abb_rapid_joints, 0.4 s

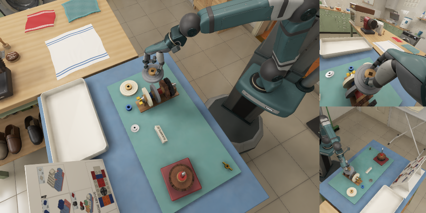R joints 44 8 94 34 39, 508 -387 1064, 42 12 -90, 27 -96 0, 19, tips 15 20 124, 15 65 125, 7 45 63. Torso joints 468. Base. Camera 820 -23 1647, -31 -34 -89, -67 74 -4
MoveAbsJ [44.0,8.2,93.9,33.7,38.9], vmax, fine, tool0;
g_MoveTo 19.5;
Set_thumb [15.1,20.3,124.2];
Set_index [15.0,64.9,125.2];
Set_middle [6.7,44.7,63.3];
Set_torso [467.9];
Set_base [0.0,0.0,0.0];

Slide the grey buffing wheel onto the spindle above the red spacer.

MoveAbsJ [33.6,7.0,88.5,40.0,39.9], vmax, fine, tool0;
g_MoveTo 4.8;
Set_thumb [16.1,36.1,121.3];
Set_index [17.2,49.0,120.3];
Set_middle [6.7,44.7,63.2];
Set_base [-0.1,0.0,0.0];
